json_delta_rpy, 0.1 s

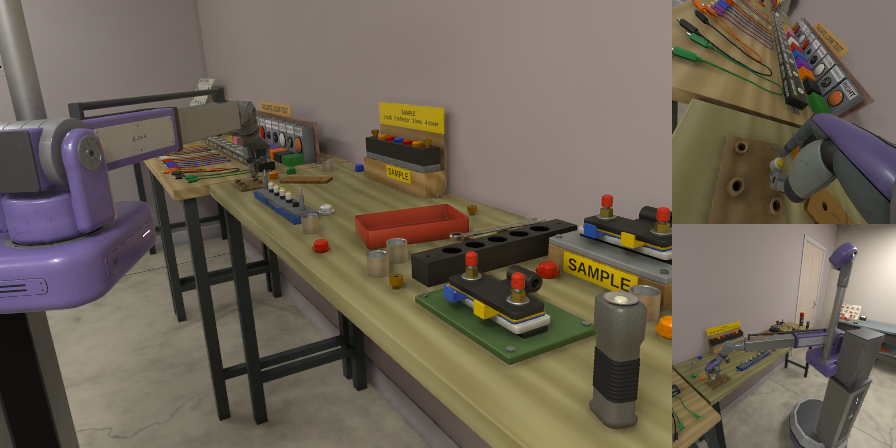R 235 892 38, 0 0 -100, 10 100 0, 7, tips 15 30 122, 15 67 123, 6 36 87, -8 31 78, -18 32 70. Base. Camera 540 -893 387, -3 96 -29, 100 1 -8

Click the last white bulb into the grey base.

{"arm": {"grip": 0.04, "thumb": {"thumb_x": 0.0, "thumb_y": 1.2, "thumb_z": 0.0}, "index": {"index_x": 0.0, "index_y": -1.5, "index_z": -0.5}}}
